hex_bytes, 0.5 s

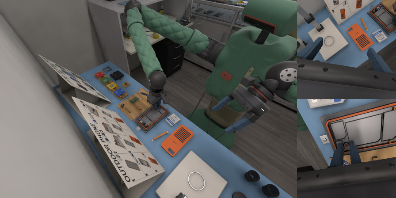R 26 629 487, 0 100 0, -74 0 -68, 16. L 251 416 263, -65 73 -19, 6 29 95, 110. Base. Camera 1483, -3 75 66, 100 4 0

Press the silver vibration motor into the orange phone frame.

7EE8017D78077FC801E1E800800800800800800000800800800
